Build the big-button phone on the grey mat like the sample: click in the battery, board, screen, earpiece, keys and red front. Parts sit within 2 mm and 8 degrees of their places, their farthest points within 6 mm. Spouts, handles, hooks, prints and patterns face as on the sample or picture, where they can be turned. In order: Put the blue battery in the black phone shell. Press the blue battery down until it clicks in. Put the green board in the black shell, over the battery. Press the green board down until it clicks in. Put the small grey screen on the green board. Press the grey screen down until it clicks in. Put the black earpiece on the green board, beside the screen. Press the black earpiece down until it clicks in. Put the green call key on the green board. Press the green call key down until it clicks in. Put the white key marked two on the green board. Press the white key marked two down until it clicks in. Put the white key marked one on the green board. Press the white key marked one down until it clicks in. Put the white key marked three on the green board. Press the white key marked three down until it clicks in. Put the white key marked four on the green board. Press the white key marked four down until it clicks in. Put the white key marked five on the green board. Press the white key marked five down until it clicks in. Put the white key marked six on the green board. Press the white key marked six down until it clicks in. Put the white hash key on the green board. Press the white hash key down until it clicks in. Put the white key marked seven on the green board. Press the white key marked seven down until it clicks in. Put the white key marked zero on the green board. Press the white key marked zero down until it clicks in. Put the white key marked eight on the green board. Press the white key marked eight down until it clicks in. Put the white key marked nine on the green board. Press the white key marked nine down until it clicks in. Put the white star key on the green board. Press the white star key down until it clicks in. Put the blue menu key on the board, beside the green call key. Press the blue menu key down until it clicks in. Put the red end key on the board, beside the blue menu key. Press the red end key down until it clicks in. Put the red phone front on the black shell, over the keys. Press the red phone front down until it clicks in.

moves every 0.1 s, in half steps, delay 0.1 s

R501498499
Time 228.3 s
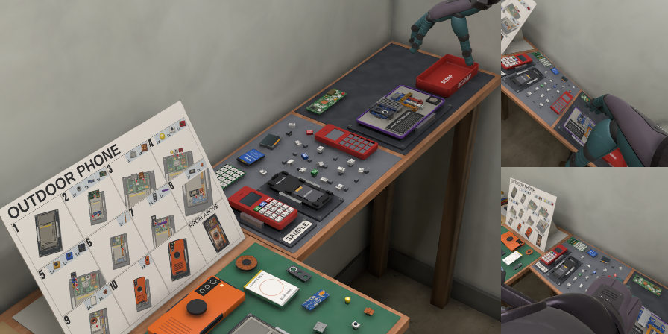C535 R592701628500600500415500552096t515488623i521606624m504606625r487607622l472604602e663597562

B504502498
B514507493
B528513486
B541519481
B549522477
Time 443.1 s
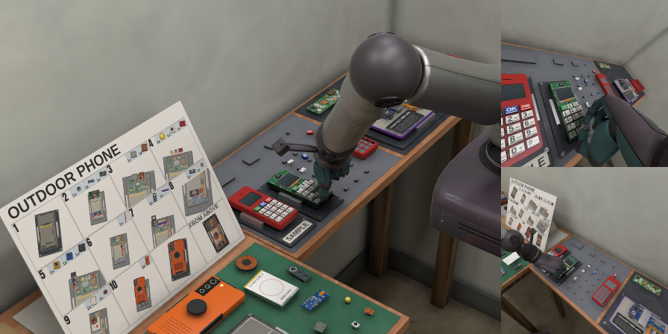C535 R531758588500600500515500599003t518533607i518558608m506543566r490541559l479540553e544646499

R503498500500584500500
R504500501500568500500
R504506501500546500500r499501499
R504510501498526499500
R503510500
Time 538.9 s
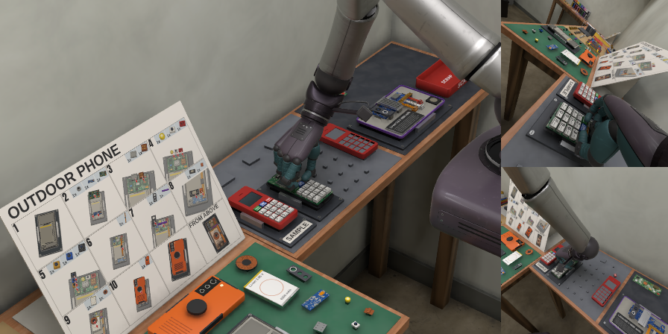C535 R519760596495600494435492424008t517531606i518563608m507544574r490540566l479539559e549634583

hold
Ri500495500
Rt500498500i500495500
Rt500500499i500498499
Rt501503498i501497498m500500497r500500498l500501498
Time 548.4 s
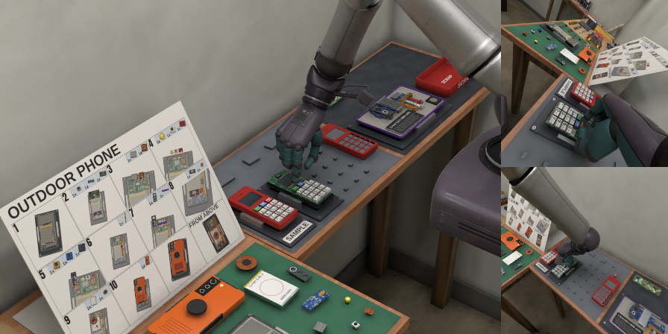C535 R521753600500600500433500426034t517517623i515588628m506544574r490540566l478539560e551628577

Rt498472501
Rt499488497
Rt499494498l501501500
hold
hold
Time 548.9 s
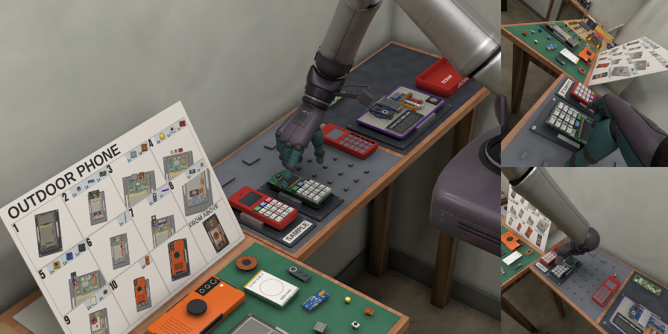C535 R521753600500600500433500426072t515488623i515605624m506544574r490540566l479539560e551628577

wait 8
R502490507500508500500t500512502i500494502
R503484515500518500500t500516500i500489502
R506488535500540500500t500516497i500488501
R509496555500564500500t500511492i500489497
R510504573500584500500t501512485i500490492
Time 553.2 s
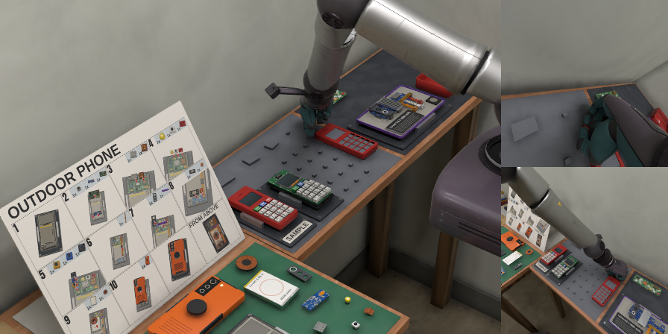C535 R528768657500600500498500600000t518536607i519558608m506544575r490540566l479539559e537647575

R503500500500502500500t500502498i500497498m500500497r500500498l500501498
R503498500t500503497r500500497l500500497
R501482498i500497498m500500497
R502466491500496500500m500500497r500500497l501500497
R499458462500484500500m500500497r500500497
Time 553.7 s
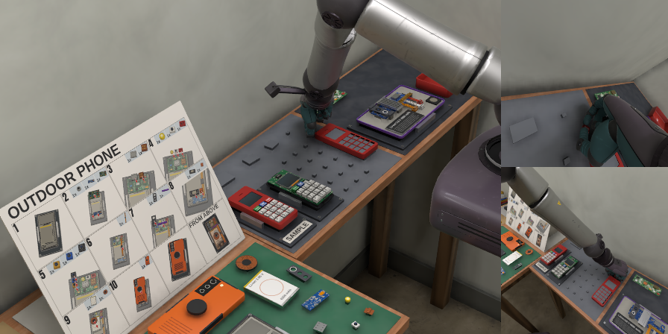C535 R528766657500600500499500600000t517536606i518557607m506544571r490540563l479539556e538645574

R496460426500468500500m500500497l501501498
R490470394500456500500m500500497r500500497l500501498
R490478379500448500500e495464421
R490486371500446500500m500500497r500501498l500501498e492474415
R490488369499444502500e495478418
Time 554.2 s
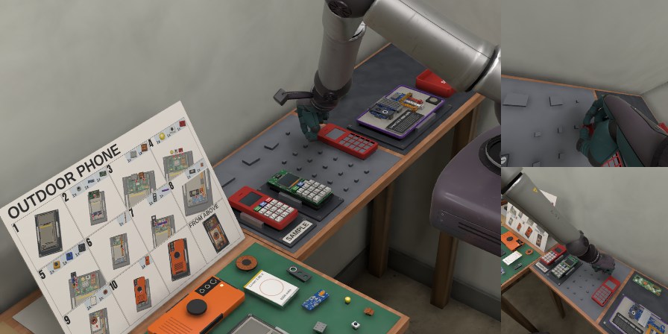C535 R526759636501600501468500595000t517536606i518557607m507544567r490540559l479540553e538636560

R489488370499444502500
R492488373499446502500m500501499r500501499
R491490380500450500500
R493492391500454500500
R494496412498462499500
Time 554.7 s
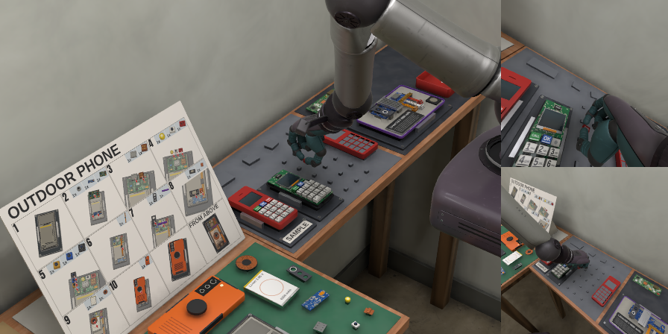C535 R523757608500600501433499575000t517536606i518557607m507545564r490542558l479541552e539631543

R497502435497472500500
R498512463499484502500
R502520484
R501516496500498500500
R503508500
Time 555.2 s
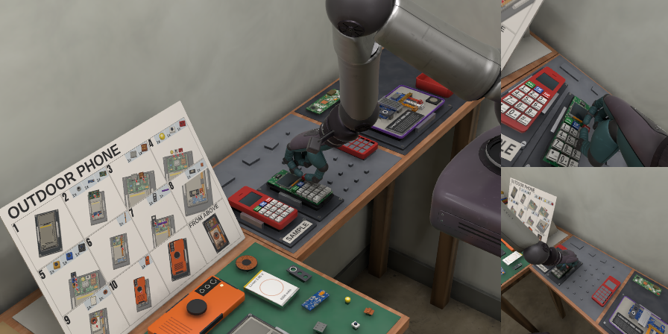C535 R522760600500600500424500565000t517536606i518557607m507545564r490542558l479541552e538633539

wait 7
R502498501
hold
hold
R501496498e499500494
R501494498e501498496
R500494497e500498493
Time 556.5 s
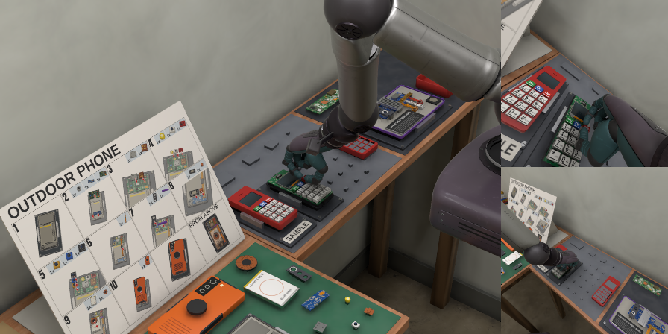C535 R522759600500600500424500565000t517536606i518557607m507545564r490542558l479541552e538633539

R500498497500502500500
hold
R501504498
hold
R502502501
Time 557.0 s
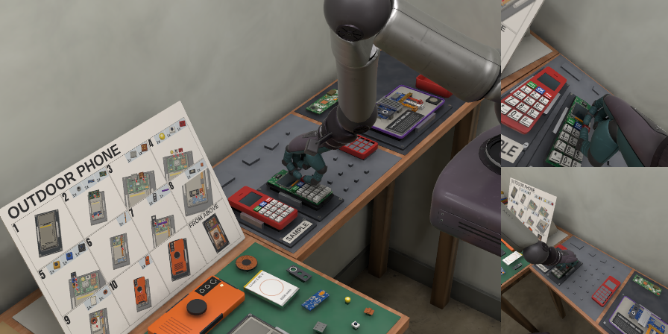C535 R522760599500600500425500566000t517536606i518557607m507545564r490542558l479541552e537633538

hold
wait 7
Rt500502499i500498499
Rt500501500i500499500
Rt500498500i500502500
hold
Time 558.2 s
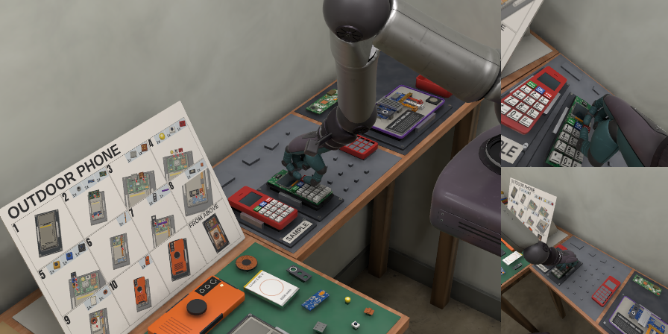C535 R522760599500600500425500566000t517536606i518557608m507545564r490542558l479541552e537634538

Ri500503500
Rm500499505r500499504l500499503
Rm500499507l500499504
Rm500499507l500499503
Rm500500505r500500502l500500502
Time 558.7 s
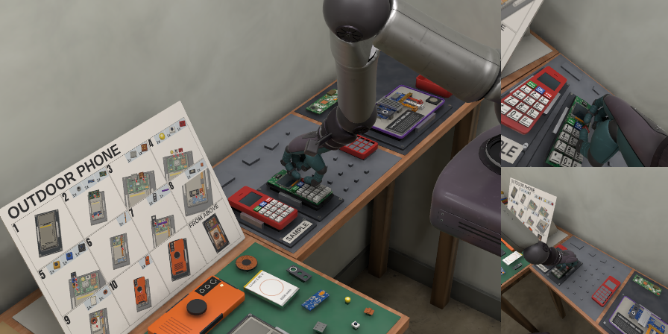C535 R522760599500600500425500566003t517534606i518560608m507544571r490541562l478540556e537634538

Rr500500502l500500502
hold
Rr500500502l500500502
R504494501m500500501r500500502
R504486501r500500502
R504482501
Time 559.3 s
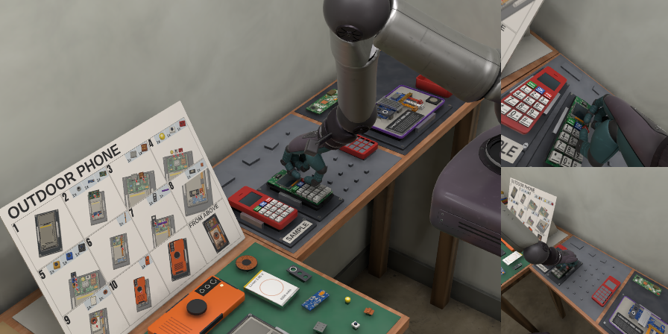C535 R522760599500600500425500566003t517534606i518560608m507544574r490541565l478540559e537633538

Rl501499501
R503494500
hold
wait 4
R503490500500508500500t500497500i499503500
R503482500498520499500
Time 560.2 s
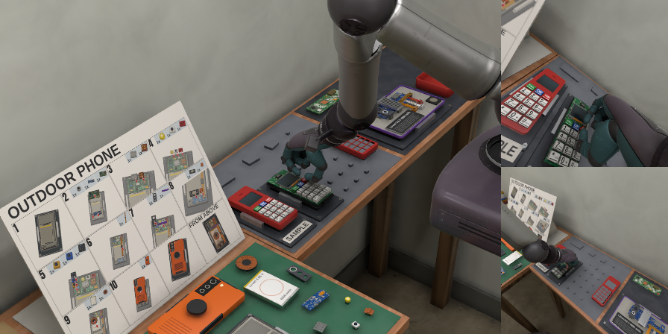C535 R522758599500600500425500566004t517534606i518560608m507544574r490540566l479539560e539631538

R503480502498546499500
R503484502497572498500
R503490502496592499500
R503492500496600499500
R506494499496604499500
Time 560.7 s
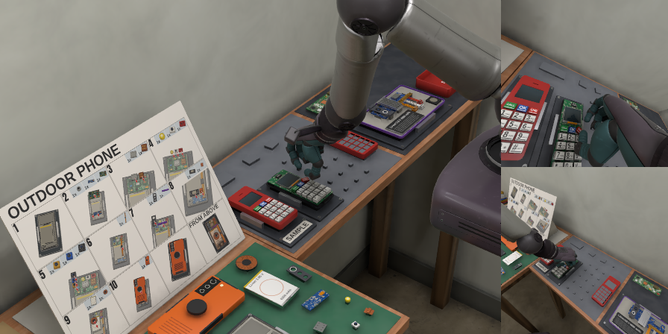C535 R522755600501600498455502589008t517531606i518563608m507544574r490540566l479539560e542628531

R504494501496604499500e491534445
R504494501494604501500
R504494501496604502500
R504494501496604502500
R504494501496604502500
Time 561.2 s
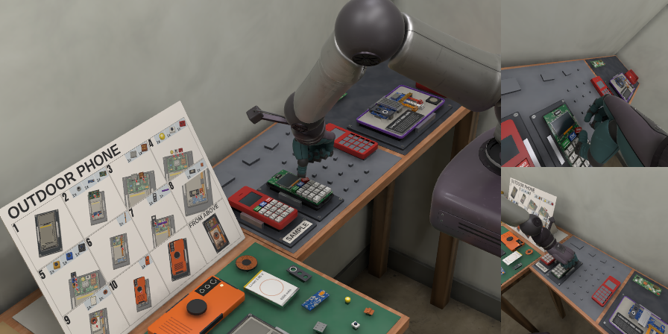C535 R523753600498600495532506595008t517531606i518563608m507544574r490540566l479539560e540635520

R504494501496602502500
R504496501496596502500
R504502501496580502500
R504508501496560502500
R504516501499536502500
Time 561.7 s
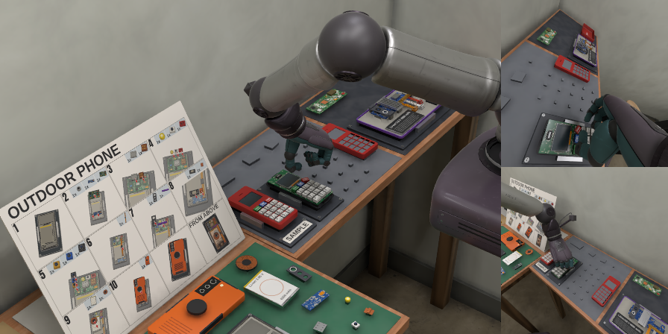C535 R523753600492600496587509548008t517531606i518563608m507544574r490540566l479539560e534643525

R504520501
R504516501
R503508500
hold
hold
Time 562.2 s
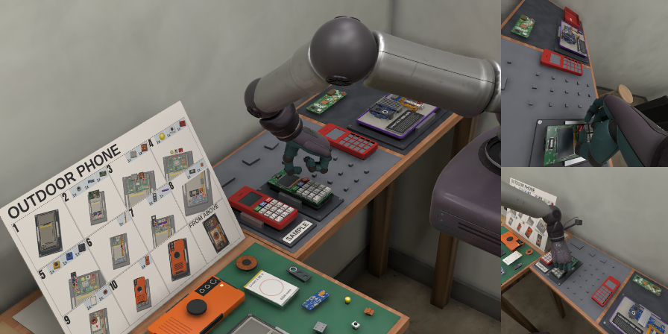C535 R523756600491600497594509534008t517531606i518563608m507544574r490540566l479539560e532646528

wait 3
R503498500500502500500
R503500500498502499500
R503508500
R503516500
R503520500
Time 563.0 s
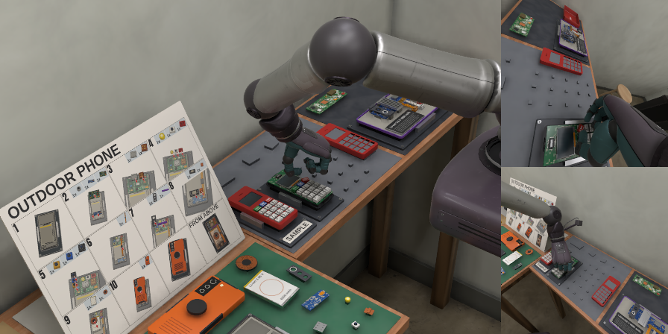C535 R523758600492600497594509533008t517531606i518563608m507544574r490540566l479539560e532647528

R503518500
R504512501
hold
hold
hold
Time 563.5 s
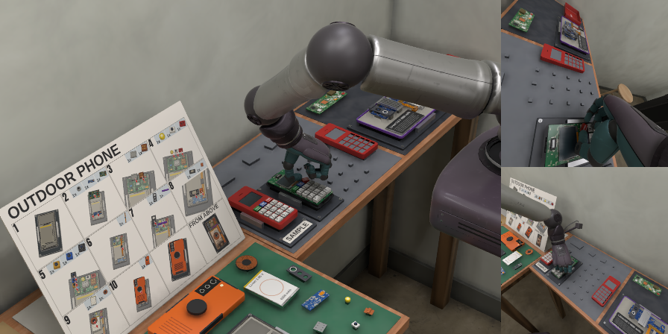C535 R523760600492600497594509533008t517531606i518563608m507544574r490540566l479539560e531649529

Rt500504500i500495500
hold
hold
Rt500499500i500495500
Rt500500499i500498499m500500499
Rt501502498i501496498m500500497r500500497l500500498
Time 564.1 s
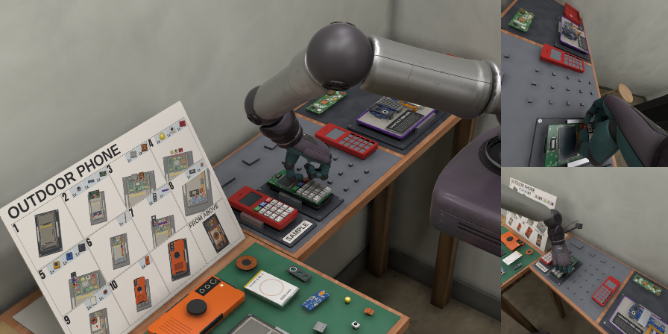C535 R523760600492600497594509533004t517532606i518558609m507544574r490540566l479539560e531649529

R500496500t501504498
R500486500500496500500t501505499i501496498m500500497l501500497
R502474501500486500500t500504499m500500497r500500497
R502476501500460500500m500500497l501501497
R503484502500436500500t500504498m500500497r500500497
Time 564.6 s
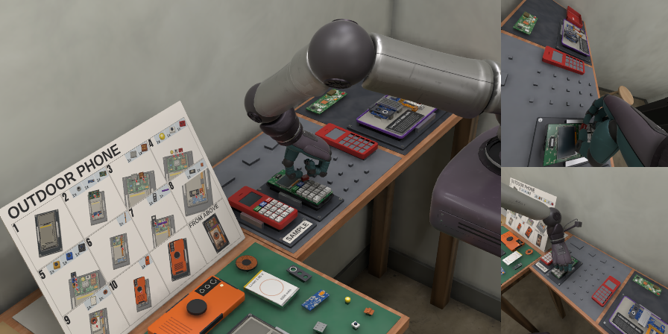C535 R523757600492600496591509541003t518533607i519559608m507544569r491540561l479539556e532646527

R503496502500426500500
R502504501500434500500m500500497r499501498l500500498
R502514501500456500500
R503520500502476501500
R503516500m500501498r500501498l500501499
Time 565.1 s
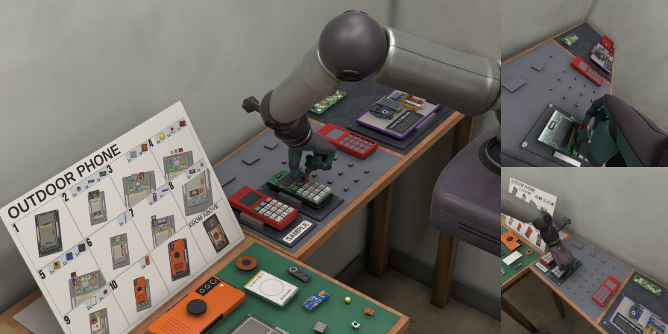C535 R523759600495600493566509575003t518533607i519559608m507544566r490541559l479540553e535642523

R503508500
hold
hold
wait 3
Rt500502499i500498499
Rt499500500i500499500
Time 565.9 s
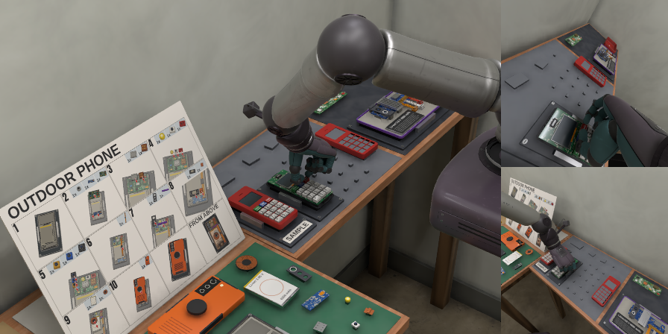C535 R523760600494600493565509575004t518533607i519559608m507545564r490542557l479541552e534643523

Rt500498500i500502500
Rt500496500i500504500
Rt501497500i500505500m500500501r500500501l500500501
Rt500499500m500499505r500499504l500500503
Rt500501500i499501500m500499507l500499503
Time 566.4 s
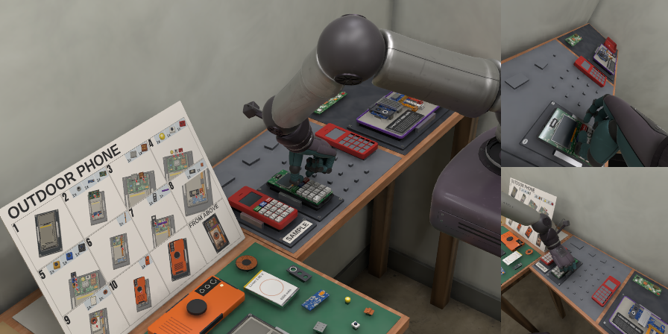C535 R523760600494600493565509575009t518530607i518563608m507545565r490542558l478541553e534643523

Rm500499507
Rm500500505r500500502l500500502
Rr500500502l500500502
Rm499500502r500500502
Rr500500502l500500502
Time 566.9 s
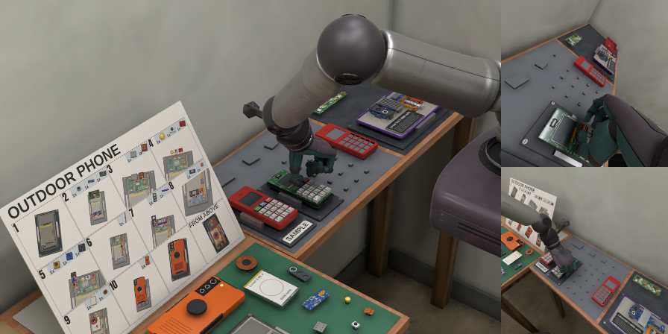C535 R523760600494600493565509575008t518531607i518563608m506543574r490541563l478540557e534643523

R503492500502500497500r500500502
R502478497508500493500r500500502
R499468492518500483500
R498464483532500472500r500499501l501499501
R495470481540500468500
R495478484535500471500
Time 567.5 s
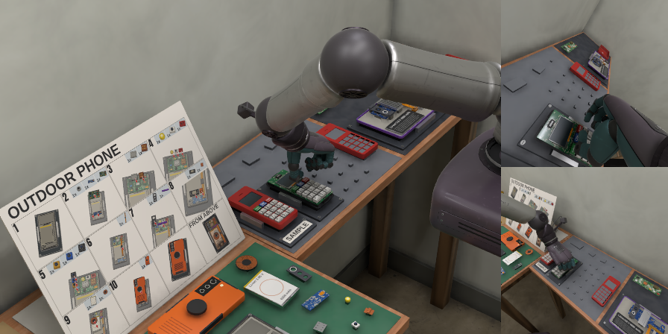C535 R523755599506600506565492575008t518531607i518563608m506543574r490540566l478539559e535651510

R497486490525500481500
R502492497
hold
hold
hold
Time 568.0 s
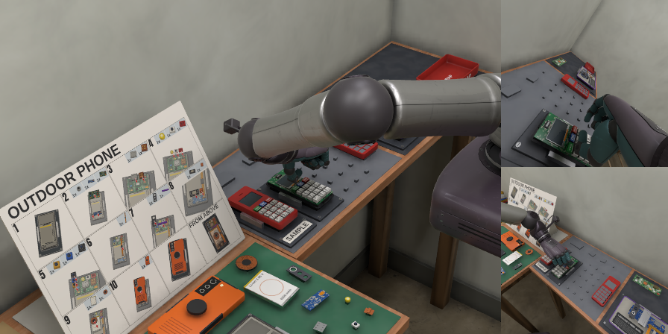C535 R523752598517597520563474573008t518531607i518563608m506543574r490540566l479539559e536658504

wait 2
Rt512504502i499506505m500500505r500500501
Rt534522500i497530511m499511532r500500516l501498505
Rt545539489i504564500m497554551r496526548l497507528
Rt535553475i509568484m498598529r490577547l487542544
Rt509553467i508543482m500598495r492598517l477575525
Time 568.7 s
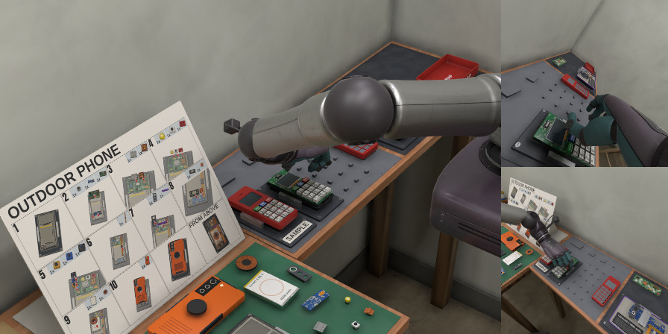C535 R523752598517597520563474573028t565566599i520623613m503594627r486565615l476546590e536658504

Rt490539473i507516489m501559476r497575488l483572500
Rt487521485i503506495m501511492l494536490
Rt493504498i499494506m500494504r501510491l500511492
Rt498485510i491464524m499458519r501483510l501495503
Rt491470515i490430528m500414502r504430513l507464511
